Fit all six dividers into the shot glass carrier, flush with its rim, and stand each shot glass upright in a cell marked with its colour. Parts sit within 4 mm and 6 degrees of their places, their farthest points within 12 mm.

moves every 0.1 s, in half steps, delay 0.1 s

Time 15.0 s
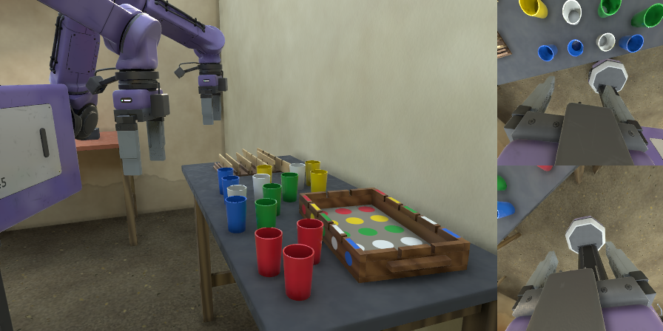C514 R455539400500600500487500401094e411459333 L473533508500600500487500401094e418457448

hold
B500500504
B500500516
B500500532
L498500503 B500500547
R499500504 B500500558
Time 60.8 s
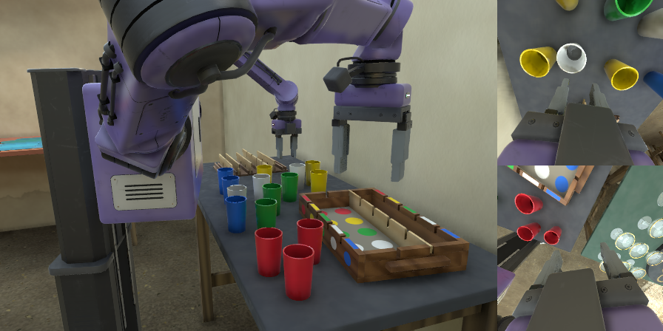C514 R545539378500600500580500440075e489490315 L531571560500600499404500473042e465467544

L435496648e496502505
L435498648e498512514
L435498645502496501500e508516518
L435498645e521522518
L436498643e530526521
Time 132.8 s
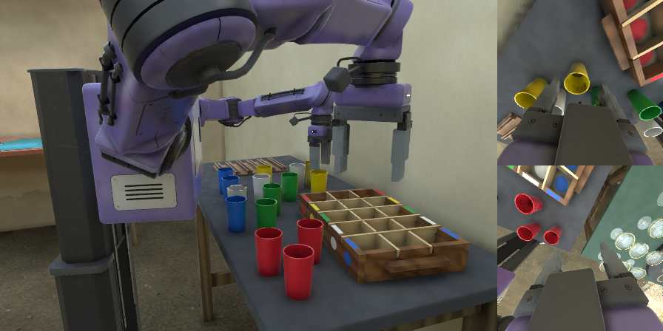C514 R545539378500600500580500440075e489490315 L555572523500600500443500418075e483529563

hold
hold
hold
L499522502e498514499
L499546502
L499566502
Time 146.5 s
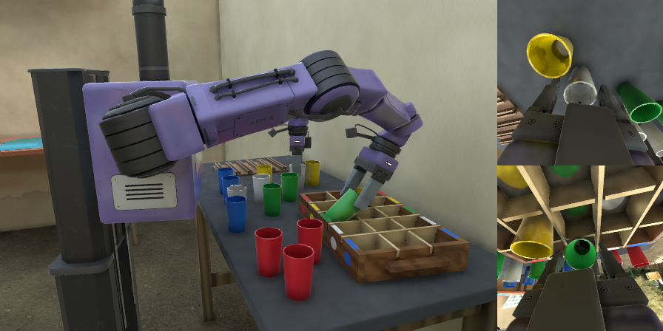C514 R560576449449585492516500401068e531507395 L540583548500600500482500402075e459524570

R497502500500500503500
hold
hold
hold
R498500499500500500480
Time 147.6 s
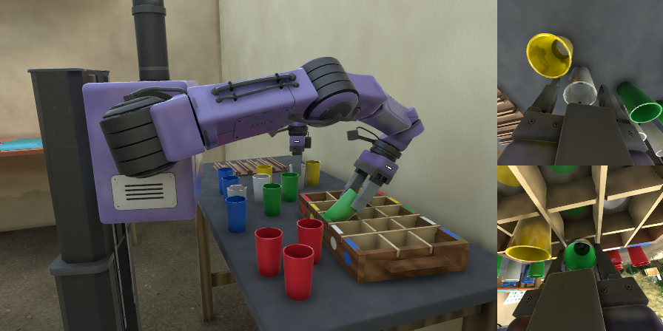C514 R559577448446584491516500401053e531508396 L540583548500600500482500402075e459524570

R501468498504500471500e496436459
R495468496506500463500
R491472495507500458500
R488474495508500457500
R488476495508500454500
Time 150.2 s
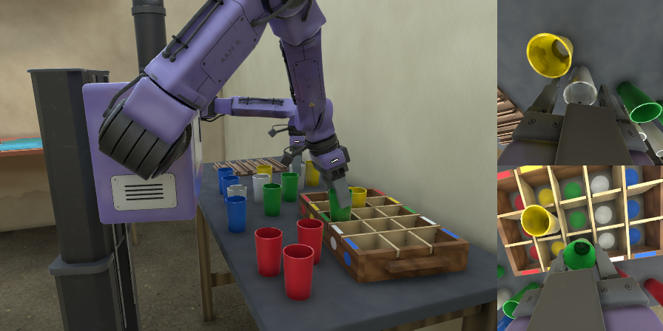C514 R553575446532595506517500401052e511468384 L540583548500600500482500402075e459524570

R498528499
hold
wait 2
R500500500
hold
R500500500500500500522
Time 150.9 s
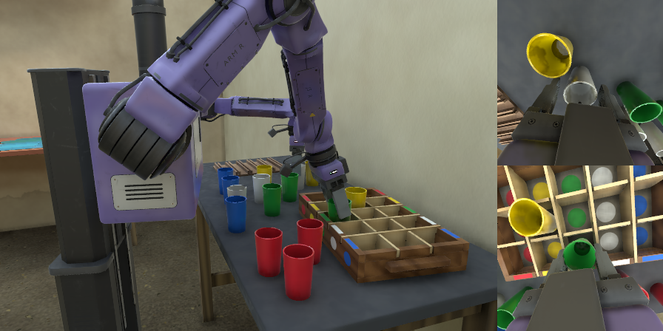C514 R553580446532594506517500401052e512470387 L540583548500600500482500402075e459524570

hold
R500502500
hold
R500498500
R500478500499500502500
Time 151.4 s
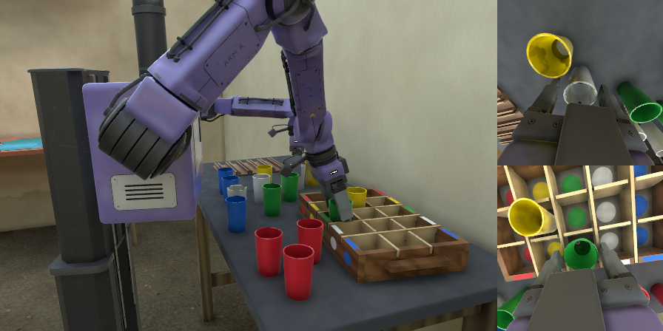C514 R553580446532594506517500401074e512470387 L540583548500600500482500402075e459524570

R500454500499500504500
R501442498497500516500
R501440498495500527500
R501450498493500539500
R501458498493500544500e541540465
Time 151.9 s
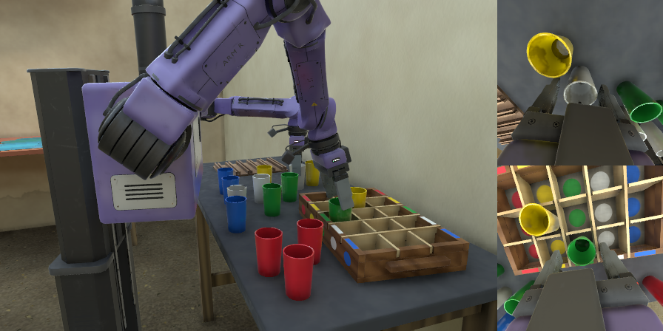C514 R553573446526596504517500401074e513470382 L540583548500600500482500402075e459524570

R500468500494500540500e537540479
R500476500495500533500
R500486500497500521500
R500492500
hold
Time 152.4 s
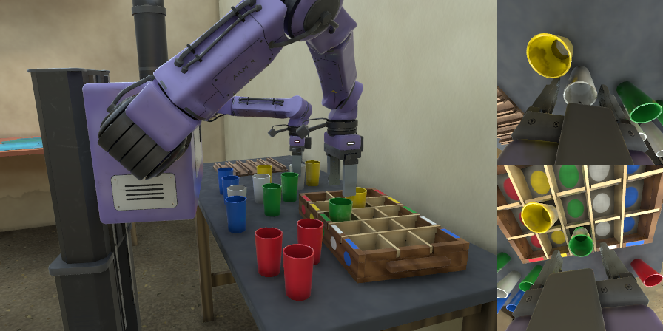C514 R553566446502600500517500401074e519476377 L540584548500600500482500402075e459524570

hold
hold
L500500500500498500476
hold
hold
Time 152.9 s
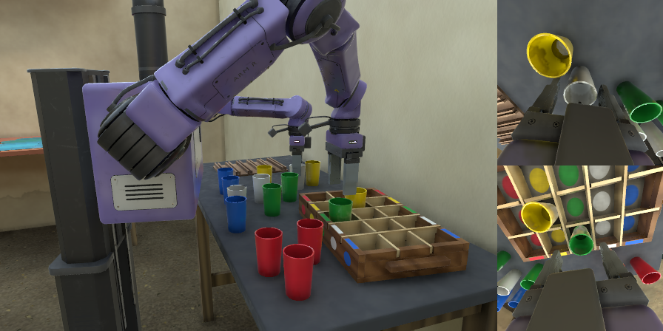C514 R553566446500600500517500401074e520477377 L540583548500600500482500402060e459524570

hold
R498500496500498500500 L500496497
R497500476500492500500 L501476493500502500500
R492500451500484500500 L502448483
R490500414500472500500 L504418459501506498500
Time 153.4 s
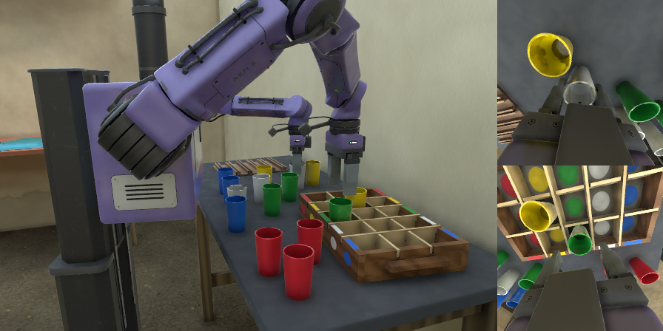C514 R553566445500600500519500402074e520476376 L540582548500600500482500402054e460524570

R486498385500464500500e485498392 L508398433500508500500
R484498366500456500500e478506370 L511390411500512500500e549498492
R483500358500454500500e469516362 L513390397500514500500e566498488
R482500357500452500500e459522361 L515408383500516500500e577498482
R482500357497452500500e451530362 L517430371500518500500e588496475
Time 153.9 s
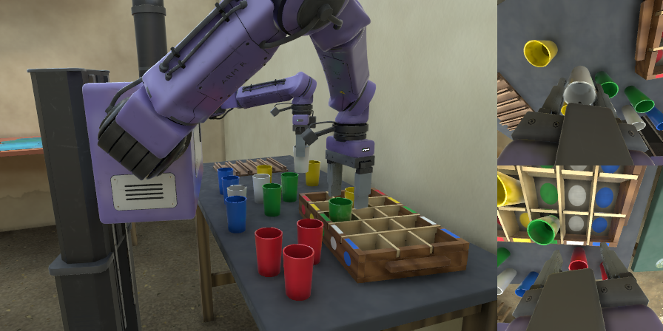C514 R550566422500600501543500410074e516476356 L542563534500600500476500403054e466523569

R482500357497452500500e442540365 L519458360500518500500e597496468
R481502354497452500500e433550367 L520478353500518500500e601498460
R481502354499452502500e423560372 L518492348500520500500e603498452
R483502358499454502500e418570381 L519496347498520499500e604498442
R484500378499460502500 L518498346498520499500e604498432
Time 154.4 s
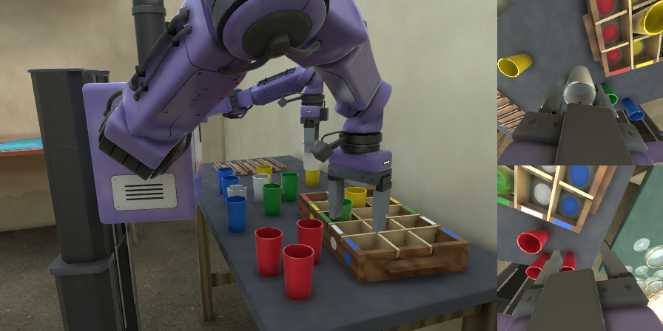C514 R547566394500600501570500428074e505484329 L546556506500600501464500407054e485522562

R488500402497466500500 L519498347498520499500e604494423
R491500437 L519500347498520499500e600496412
R495502466497488500500 L518502348500520500500e597498401
R499500486 L519500347498520499500
L519500347498520499500
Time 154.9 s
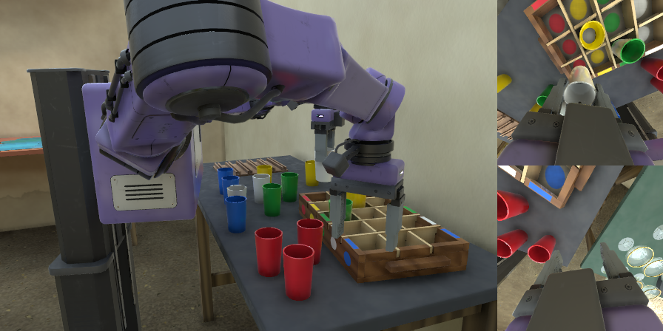C514 R545566378500600500582500442074e493495314 L550556476500600501451501413054e505522547

L519500347498518499500e574496379
L519500347498514499500e564498375
L519500347e555500367
L518500351e543494368
L516500368e531494379
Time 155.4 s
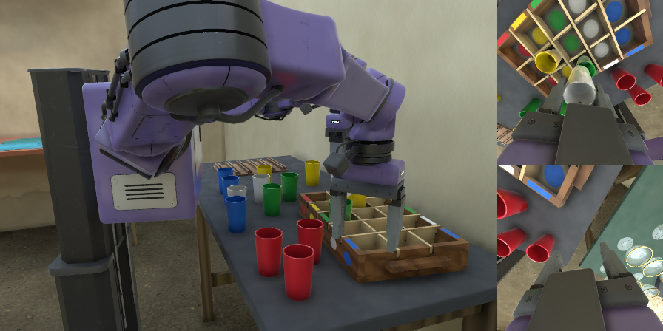C514 R545566378500600500582500442074e493495314 L554556446500600501443501418054e520520523

L514500393e520494398
L509500431
hold
hold
hold
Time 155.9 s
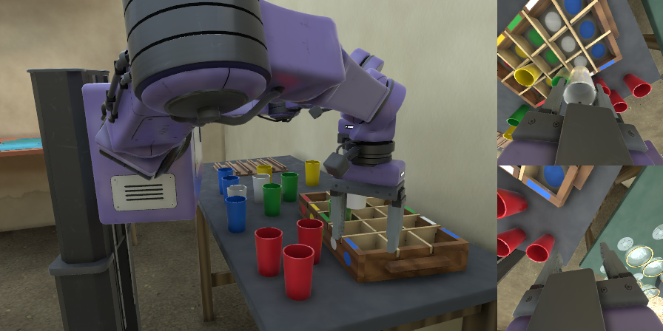C514 R545566378500600500582500442074e493495314 L556556429501600500443501418054e524519505

hold
hold
hold
hold
L502500501
L503502503
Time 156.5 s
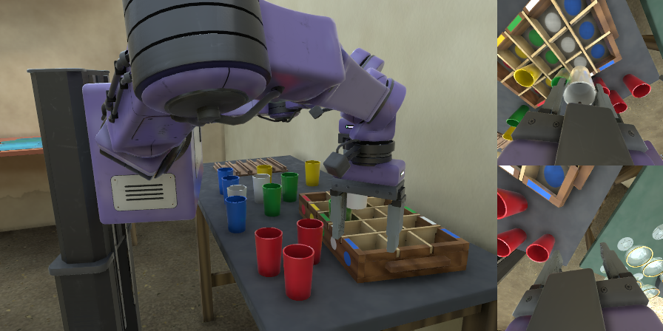C514 R545566378500600500582500442074e493495314 L556556429501600500443500418054e524519505

hold
hold
hold
hold
L497518500
L497540500
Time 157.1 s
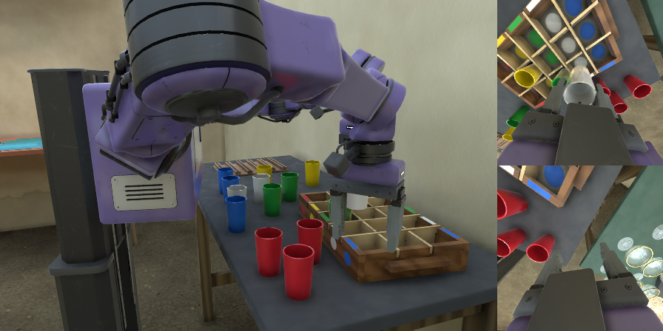C514 R545566378500600500582500442074e493495314 L556556429501600500443500418054e524519505

L497572500e499550504
L499594502e497566503
L499604502e495574503
L497600500e493566502
L497578500e492554503
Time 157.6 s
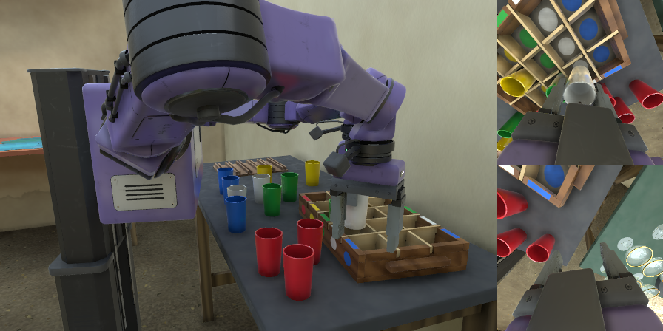C514 R545566378500600500582500442074e493495314 L556569429501600500443500418054e524528505

L498556499
hold
L500514500
hold
hold
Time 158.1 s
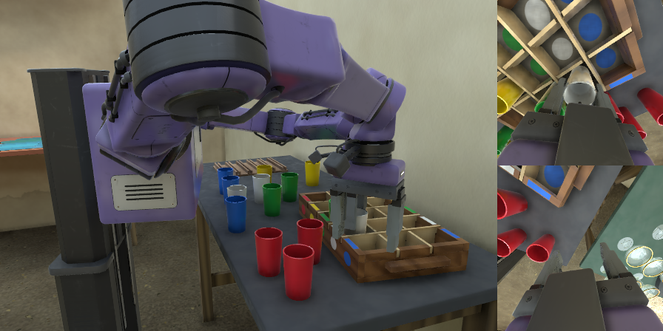C514 R545566378500600500582500442074e493495314 L556580429501600500443500418054e523536506

hold
L499502502500500503520
hold
hold
L500500500
L500488500
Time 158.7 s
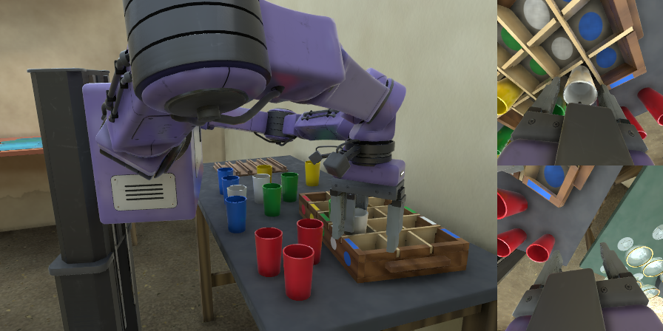C514 R545566378500600500582500442074e493495314 L556581429500600500443500418074e523536506

L500466500
L496436499e507460498
L490406496e507440501
L465404485e506440500
L433428473e504446498
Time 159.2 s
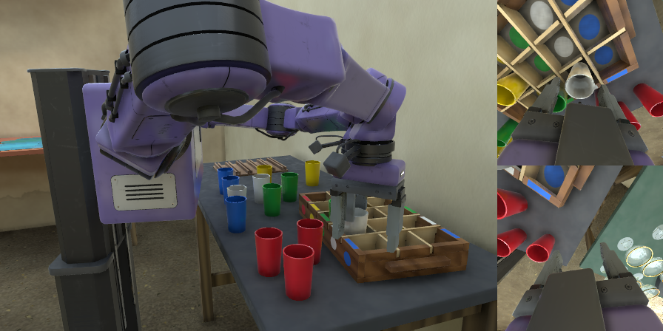C514 R545566378500600500582500442074e493495314 L555573429500600500443500418074e524531506

L401464462e502466494
L382496456e502484486
L375516452500502500500e502494483
L372526452e502496470
L370528451e502500467
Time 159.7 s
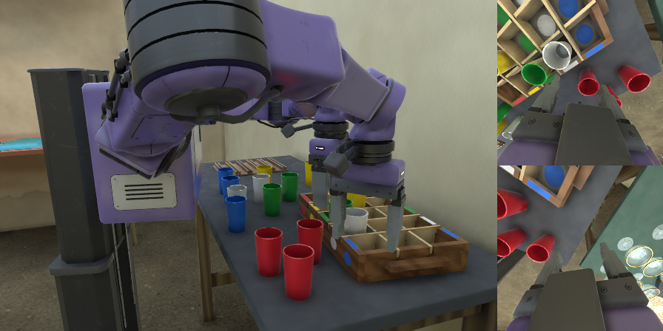C514 R545566378500600500582500442074e493495314 L538565422500600500443500418074e524524504

L372528452e501502456
L382526456e501502456
L400522463e500502457
L427516474e499500467
Le498502477
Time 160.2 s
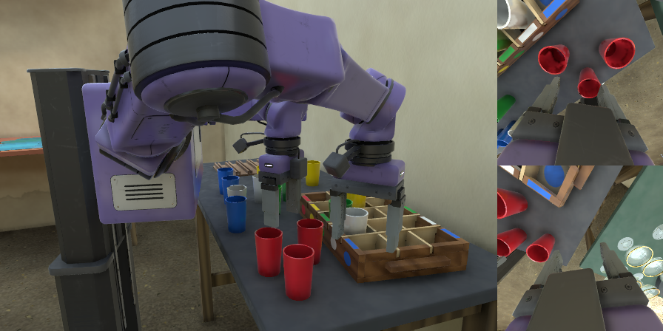C514 R545566378500600500582500442074e493496314 L514571413500600500442500418074e525524496

L481504494
hold
hold
hold
hold
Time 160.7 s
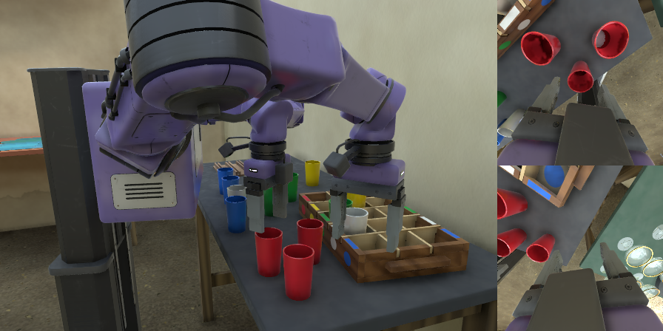C514 R545566378500600500582500442074e493495314 L509572411500600500442500418074e524524493

L500524500
L500546500
L500566500e497544503
L499570502e494552500
L499552502
hold
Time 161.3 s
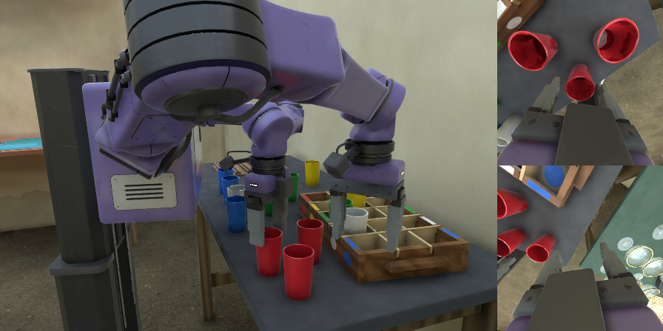C514 R545566378500600500582500442074e493495314 L509580411500600500442500418074e524529494

hold
hold
hold
hold
L500500500500500500476
hold
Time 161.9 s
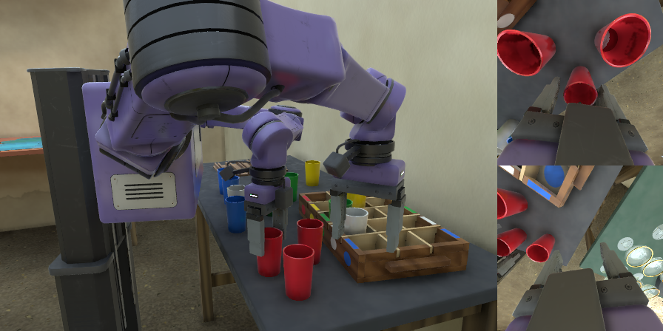C514 R545566378500600500582500442074e493495314 L509584411500600500442500418074e524532494

hold
hold
L502488501
L506464505
L511432512e505452507
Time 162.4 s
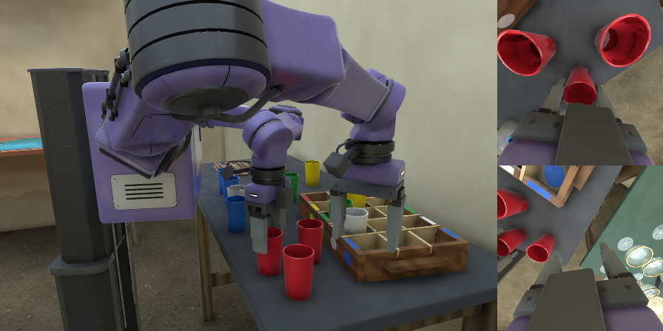C514 R545566378500600500582500442074e493495314 L509583411500600500442500418055e524532494

L520400520e507430519
L529378531e503420530
L537370540e500416537
L551384555e495426551
L569414573e492454570
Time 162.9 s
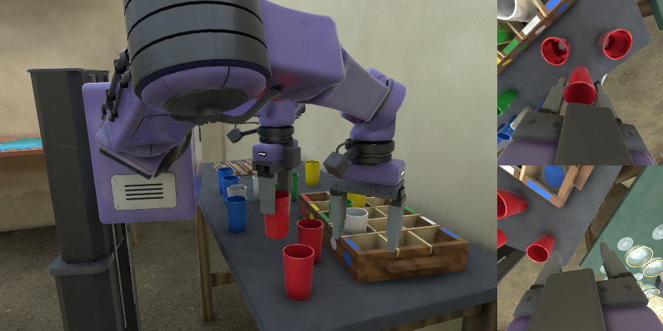C514 R545566378500600500582500442074e493495314 L514563416500600499442500418055e525520498

R497502513500502500500 L586446590e489484586
R495504536500508500500 L598472601e486504589
R489508567500514500500 L602488608e482514591
R481510601500520500500 L605496610e479516585
R473514622500524500500 L604498612e477522578
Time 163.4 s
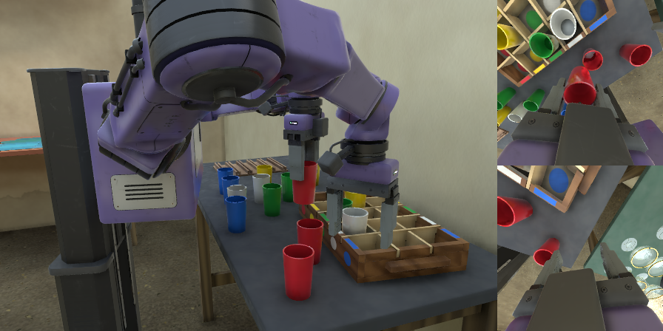C514 R544567384500600500579500439074e495493317 L531554434500600499442499419055e523516514

R463516634502528501500 L604498612e476524570
R454518638503528500500 L603496611e477520560
R447516637503526500500 L604496609e479520551
R445516624503520500500 L602498608e482518542
R449514604 L602496608e484518531
